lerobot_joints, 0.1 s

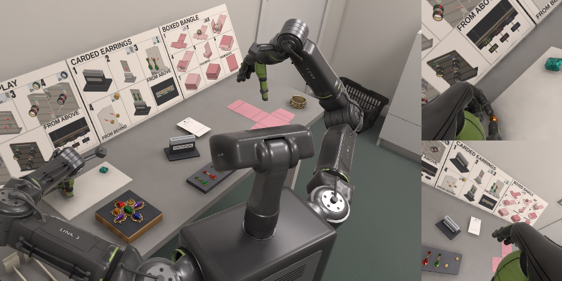R joints 109 52 -51 98 -99 115 -140, 439 -287 1173, 0 0 -100, 100 0 0, 96, tips 15 -12 123, 21 106 124, 4 106 125, -13 107 122, -28 104 102. L joints 111 42 -123 93 68 -53 71, 598 240 855, 1 -1 -100, -99 -16 -1, 3, tips 18 -33 106, 19 -58 108, 6 -43 71, -10 -40 63, -21 -39 57. Torso joints 304. Base. Camera -416 447 1790, 66 -47 -59, -53 -85 8
{"right_j1.pos": 108.9, "right_j2.pos": 51.6, "right_j3.pos": -51.2, "right_j4.pos": 97.6, "right_j5.pos": -98.8, "right_j6.pos": 115.3, "right_j7.pos": -139.7, "right_grip.pos": 100, "right_thumb_x.pos": 15.0, "right_thumb_y.pos": -12.0, "right_thumb_z.pos": 123.1, "right_index_x.pos": 21.1, "right_index_y.pos": 105.6, "right_index_z.pos": 124.2, "right_middle_x.pos": 4.0, "right_middle_y.pos": 106.2, "right_middle_z.pos": 125.3, "right_ring_x.pos": -12.5, "right_ring_y.pos": 106.7, "right_ring_z.pos": 121.6, "right_little_x.pos": -28.1, "right_little_y.pos": 104.3, "right_little_z.pos": 102.2, "left_j1.pos": 110.7, "left_j2.pos": 42.2, "left_j3.pos": -122.7, "left_j4.pos": 92.9, "left_j5.pos": 68.0, "left_j6.pos": -52.7, "left_j7.pos": 71.1, "left_grip.pos": 3, "left_thumb_x.pos": 18.1, "left_thumb_y.pos": -33.0, "left_thumb_z.pos": 106.5, "left_index_x.pos": 18.7, "left_index_y.pos": -57.9, "left_index_z.pos": 108.3, "left_middle_x.pos": 6.2, "left_middle_y.pos": -43.4, "left_middle_z.pos": 70.6, "left_ring_x.pos": -9.6, "left_ring_y.pos": -40.5, "left_ring_z.pos": 62.7, "left_little_x.pos": -20.8, "left_little_y.pos": -39.1, "left_little_z.pos": 56.7, "t1.pos": 304.0, "forward.pos": 0.0, "left.pos": 0.0, "turn_left.pos": 0.0}

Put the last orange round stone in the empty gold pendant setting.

{"right_j1.pos": 108.9, "right_j2.pos": 51.6, "right_j3.pos": -51.2, "right_j4.pos": 97.7, "right_j5.pos": -98.8, "right_j6.pos": 115.3, "right_j7.pos": -139.7, "right_grip.pos": 100, "right_thumb_x.pos": 14.9, "right_thumb_y.pos": -11.9, "right_thumb_z.pos": 123.1, "right_index_x.pos": 21.1, "right_index_y.pos": 105.6, "right_index_z.pos": 124.2, "right_middle_x.pos": 3.9, "right_middle_y.pos": 106.2, "right_middle_z.pos": 125.3, "right_ring_x.pos": -12.6, "right_ring_y.pos": 106.7, "right_ring_z.pos": 121.6, "right_little_x.pos": -28.2, "right_little_y.pos": 104.3, "right_little_z.pos": 102.2, "left_j1.pos": 111.9, "left_j2.pos": 42.4, "left_j3.pos": -122.0, "left_j4.pos": 93.0, "left_j5.pos": 69.4, "left_j6.pos": -53.8, "left_j7.pos": 69.9, "left_grip.pos": 0, "left_thumb_x.pos": 17.9, "left_thumb_y.pos": -38.5, "left_thumb_z.pos": 103.9, "left_index_x.pos": 19.7, "left_index_y.pos": -50.4, "left_index_z.pos": 105.3, "left_middle_x.pos": 6.3, "left_middle_y.pos": -43.3, "left_middle_z.pos": 67.6, "left_ring_x.pos": -9.6, "left_ring_y.pos": -40.5, "left_ring_z.pos": 59.9, "left_little_x.pos": -20.9, "left_little_y.pos": -39.1, "left_little_z.pos": 55.1, "t1.pos": 304.0, "forward.pos": -0.1, "left.pos": 0.2, "turn_left.pos": 0.0}
